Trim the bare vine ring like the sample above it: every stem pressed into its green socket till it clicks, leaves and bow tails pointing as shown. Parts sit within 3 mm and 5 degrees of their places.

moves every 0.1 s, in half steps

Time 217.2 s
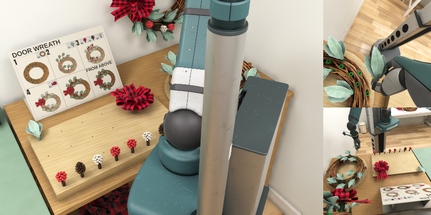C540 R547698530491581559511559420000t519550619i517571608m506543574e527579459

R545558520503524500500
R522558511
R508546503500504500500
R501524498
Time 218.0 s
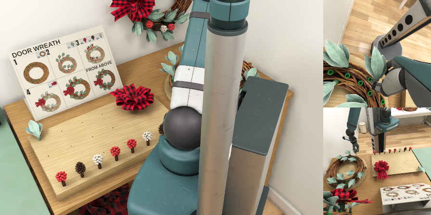C540 R553711533498580560502560420000t519550619i517571608m506543574e532587467

R499510502501488498500
R500518503503480500500
R500522503
R499522502500494500500
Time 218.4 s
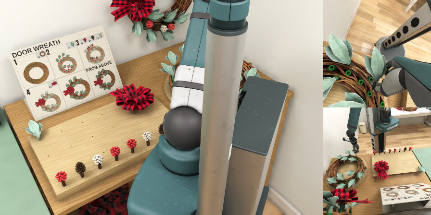C540 R553714534493580560510561421000t519550619i517571608m506543574e532589468

R498520503
R498518506
R497518508
R496518509
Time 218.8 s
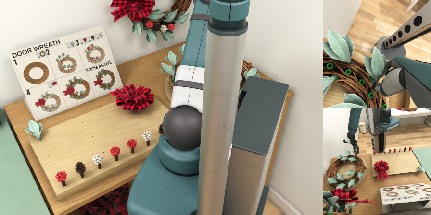C540 R552718535492580560511560421000t519550619i517571608m506543574e533592470

R495520511
R496518509t498503499
R498510506t501507496
Rt502508496
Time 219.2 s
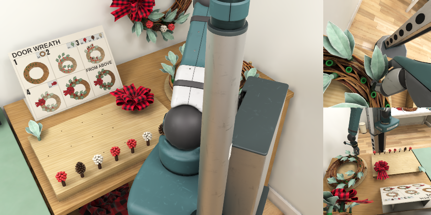C540 R552722536492580560511560421000t519549620i517571608m506543574e533595473

hold
Rt502509495
Rt503498501i500499500
Rt502492503
